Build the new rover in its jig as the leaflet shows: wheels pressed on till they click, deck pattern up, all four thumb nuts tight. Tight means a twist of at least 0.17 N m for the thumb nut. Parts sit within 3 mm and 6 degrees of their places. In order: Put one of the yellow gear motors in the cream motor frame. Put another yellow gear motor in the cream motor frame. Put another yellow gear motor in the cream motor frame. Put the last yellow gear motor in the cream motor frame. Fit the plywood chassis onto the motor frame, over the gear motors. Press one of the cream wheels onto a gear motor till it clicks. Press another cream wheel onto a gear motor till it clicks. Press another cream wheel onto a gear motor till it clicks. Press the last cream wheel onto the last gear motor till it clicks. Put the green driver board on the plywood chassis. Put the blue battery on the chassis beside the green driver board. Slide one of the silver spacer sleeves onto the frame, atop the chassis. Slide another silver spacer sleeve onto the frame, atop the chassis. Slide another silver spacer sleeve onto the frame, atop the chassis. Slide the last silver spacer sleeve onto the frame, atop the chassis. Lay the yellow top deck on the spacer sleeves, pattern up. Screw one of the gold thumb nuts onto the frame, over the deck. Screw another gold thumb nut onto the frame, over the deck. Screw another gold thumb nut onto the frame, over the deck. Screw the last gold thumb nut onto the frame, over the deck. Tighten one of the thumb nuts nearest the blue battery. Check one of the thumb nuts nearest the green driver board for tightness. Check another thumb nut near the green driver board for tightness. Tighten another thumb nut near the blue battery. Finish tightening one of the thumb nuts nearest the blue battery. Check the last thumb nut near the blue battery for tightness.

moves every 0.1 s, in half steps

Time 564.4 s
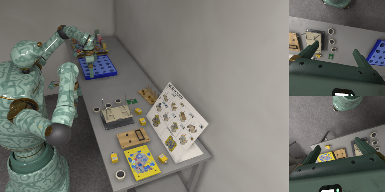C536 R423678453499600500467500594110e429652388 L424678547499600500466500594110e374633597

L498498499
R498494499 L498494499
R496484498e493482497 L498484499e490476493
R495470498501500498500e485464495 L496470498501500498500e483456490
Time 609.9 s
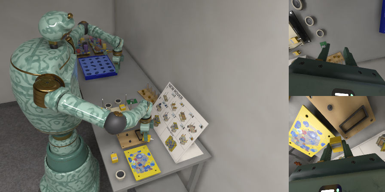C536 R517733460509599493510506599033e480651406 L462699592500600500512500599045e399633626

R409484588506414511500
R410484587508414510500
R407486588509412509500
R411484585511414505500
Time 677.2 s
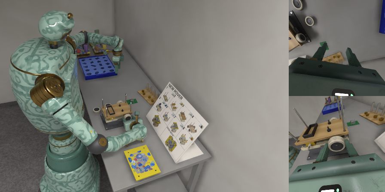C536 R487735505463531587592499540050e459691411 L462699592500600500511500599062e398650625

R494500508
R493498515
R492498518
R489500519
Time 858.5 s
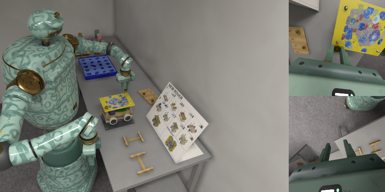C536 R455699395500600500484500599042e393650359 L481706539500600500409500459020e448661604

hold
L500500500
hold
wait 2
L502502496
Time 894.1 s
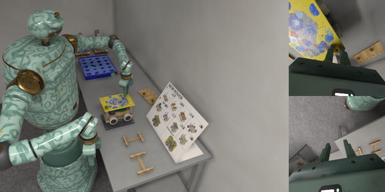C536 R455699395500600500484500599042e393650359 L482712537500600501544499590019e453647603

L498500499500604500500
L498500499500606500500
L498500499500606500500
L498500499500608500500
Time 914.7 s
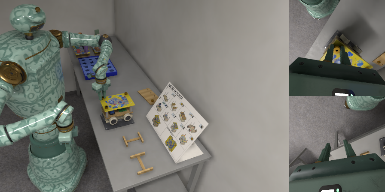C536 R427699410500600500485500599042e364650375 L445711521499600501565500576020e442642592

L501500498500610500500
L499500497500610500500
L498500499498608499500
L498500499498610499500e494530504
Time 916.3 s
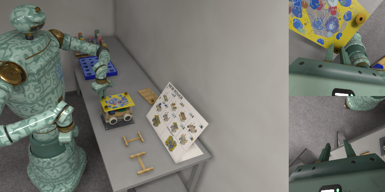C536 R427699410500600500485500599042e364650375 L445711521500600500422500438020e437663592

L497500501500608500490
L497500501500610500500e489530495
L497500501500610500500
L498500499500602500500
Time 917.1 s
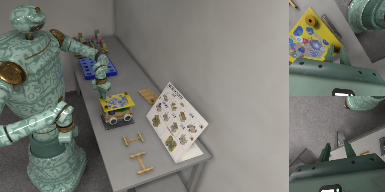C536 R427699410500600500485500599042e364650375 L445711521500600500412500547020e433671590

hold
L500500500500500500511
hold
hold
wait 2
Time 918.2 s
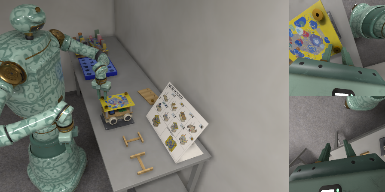C536 R427699410500600500485500599042e364650375 L445711521500600500403500526031e434670591

L498500499500398500500
L499500502500392500500
L499498502500390500500
L500498500500390500500e509478504
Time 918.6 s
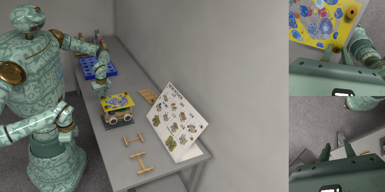C536 R427699410500600500485500599042e364650375 L445711521500600501419500442031e436664592

L500498500500390500500
L500500500500390500500
L498500499500392500500
L497498501500392500500
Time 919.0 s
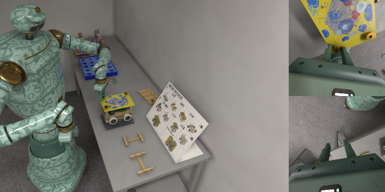C536 R427699410500600500485500599042e364650375 L445711521500600501486501401031e438659592

L499498502500392500500e505480502
L500498500500390500500
L500500500500390500500
L500498500500390500500
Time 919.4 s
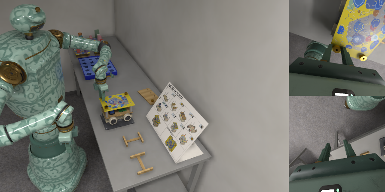C536 R427699410500600500485500599042e364650375 L445711521500600501562501422031e440654593

L499498502500390500500
L499498502499392502500e504482500
L500500500499392502500
L498500499500392500500
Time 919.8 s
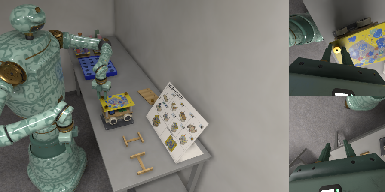C536 R427699410500600500485500599042e364650375 L445711521499600501600501490031e441650593

L498498499500390500500
L498498499500390500500
L500500500500390500500
L500500500500392500500e503484499
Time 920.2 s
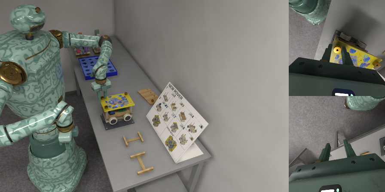C536 R427699410500600500485500599042e364650375 L445711521500600501576499565031e442644592

L499498502499392502500
L497498501499390502500
L500498500500390500500
L498500499500398500500
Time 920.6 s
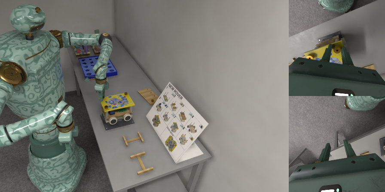C536 R427699410500600500485500599042e364650375 L445711521500600500506500600031e442639591

L498500499500408500500
L499498502500440500500
L500498500500476500500
hold
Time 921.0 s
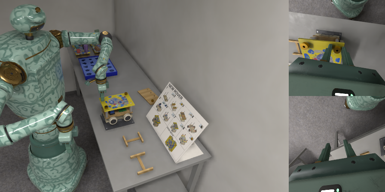C536 R427699410500600500485500599042e364650375 L445711521500600500470499595031e443636590

L500500500500500500482
hold
hold
hold
L499498502500504500500
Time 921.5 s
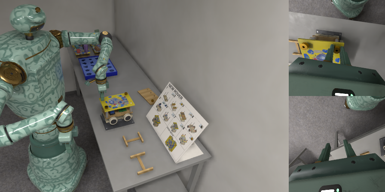C536 R427699410500600500485500599042e364650375 L445711521500600501470499595020e443636590

L499498502500530500490
L499498502500564500500
L500498500500590500500e497526507
L500498500500604500500
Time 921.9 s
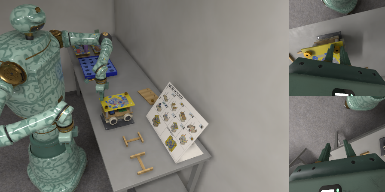C536 R427699410500600500485500599042e364650375 L445711521500600501501499600019e442639591

L500498500500608500500
L500498500500610500500
L498498499500610500500
L498498499500610500500
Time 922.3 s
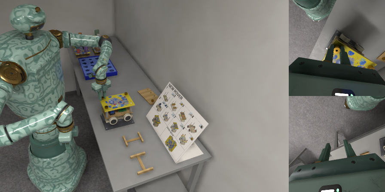C536 R427699410500600500485500599042e364650375 L445711521500600501579500562019e442644592

L498498499500610500500
L498498499500610500500
L498498499500608500500e495530502
L498498499500608500500
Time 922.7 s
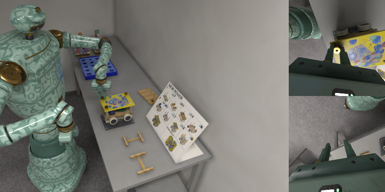C536 R427699410500600500485500599042e364650375 L445711521500600501599500486019e441649593

L496500498500610500500
L496500498500612500500
L496500498500610500500
L496500500500610500500
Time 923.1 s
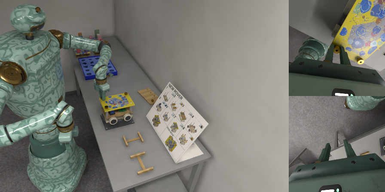C536 R427699410500600500485500599042e364650375 L446711521500600501566501425019e440654593

L496500500500610500500
L496500500500610500500e491530500
L496500500499608502500
L496500500499610502500
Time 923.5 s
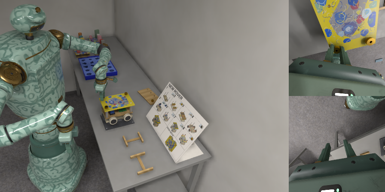C536 R427699410500600500485500599042e364650375 L446711521500600501481501402019e438659593

L496500500500610500500
L496500500500610500500
L496500500500610500500e488530497
L497500501500610500500
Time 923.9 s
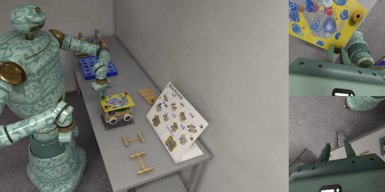C536 R427699410500600500485500599042e364650375 L445711521500600500416500446019e436664592

L497500501500610500500
L497500501500610500500
L497500501500602500500e489528495
L499500502500590500500
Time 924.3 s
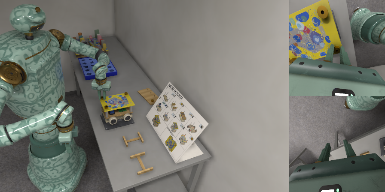C536 R427699410500600500485500599042e364650375 L445711521500600500402500521019e434670591

L499500502500560500500
L499500502500526500500
hold
hold
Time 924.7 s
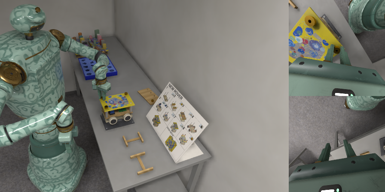C536 R427699410500600500485500599042e364650375 L445711521500600500412500547019e433672590

L500500500500500500511
hold
L500498500500496500500
L497498501500470500500
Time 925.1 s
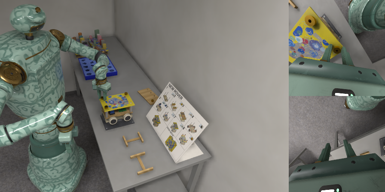C536 R427699410500600500485500599042e364650375 L445712521500600500411500546030e433672590

L497500501500436500500
L500500500500410500500
L500498500500398500500e508480506
L500498500500392500500
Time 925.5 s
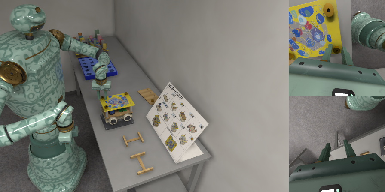C536 R427699410500600500485500599042e364650375 L445712521500600500401500489030e435667591

L499498502500390500500
L500498500500390500500
L500498500500390500500e507478503
L500500500500392500500
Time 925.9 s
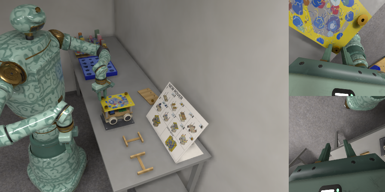C536 R427699410500600500485500599042e364650375 L445711521500600501432500427030e437662592

L497500501500392500500
L498498499500392500500
L500498500500390500500
L500500500500390500500e505480502
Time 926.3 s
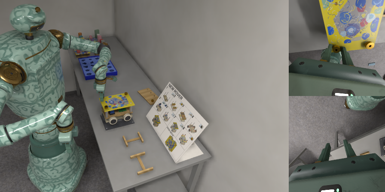C536 R427699410500600500485500599042e364650375 L445712521500600501516501401030e439656593

L499498502500390500500
L499498502500390500500
L500498500500390500500
L498500499499392502500
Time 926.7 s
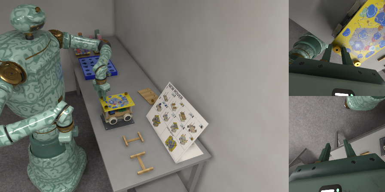C536 R427699410500600500485500599042e364650375 L445711521500600501577500436030e440651593

L498500499499392502500e504484500
L499500502500390500500
L500498500500390500500
L498498499500392500500
